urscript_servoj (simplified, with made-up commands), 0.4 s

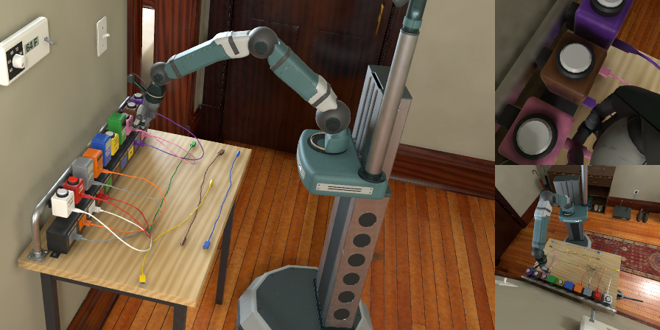R joints 8 44 78 44 107, 719 -89 128, 45 53 -72, -20 -73 -66, 0, tips 17 37 106, 19 56 109, 6 45 63. Torso joints 629. Base. Camera 476 1706 1216, -8 -83 -55, -99 2 11
servoj([0.1474, 0.7732, 1.3653, 0.7626, 1.8751])
rq_move(255)
set_thumb([0.017, 0.037, 0.106])
set_index([0.019, 0.056, 0.109])
set_middle([0.006, 0.045, 0.063])
set_torso([0.629])
set_base([0.000, 0.000, 0.0000])

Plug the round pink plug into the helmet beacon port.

servoj([0.1480, 0.8072, 1.3031, 0.7864, 1.8960])
set_thumb([0.022, 0.060, 0.090])
set_index([0.024, 0.033, 0.091])
set_base([0.000, 0.000, 0.0001])
